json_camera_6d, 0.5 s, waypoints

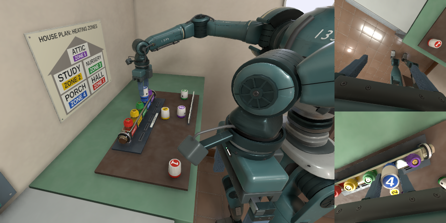R -115 -101 860, 0 84 55, 37 -51 78, 41. L 109 144 300, 0 84 54, -7 -54 84, 110. Base. Camera 520, 0 -84 -54
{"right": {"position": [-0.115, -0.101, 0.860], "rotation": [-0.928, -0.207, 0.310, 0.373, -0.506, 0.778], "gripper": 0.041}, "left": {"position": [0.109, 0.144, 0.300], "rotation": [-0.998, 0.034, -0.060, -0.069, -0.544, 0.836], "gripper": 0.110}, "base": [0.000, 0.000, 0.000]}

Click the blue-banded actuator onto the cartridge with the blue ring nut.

{"right": {"position": [-0.115, -0.099, 0.863], "rotation": [-0.928, -0.202, 0.313, 0.372, -0.505, 0.778], "gripper": 0.031}, "left": {"position": [0.106, 0.144, 0.301], "rotation": [-0.998, 0.037, -0.058, -0.069, -0.542, 0.837], "gripper": 0.110}, "base": [0.000, 0.000, 0.000]}
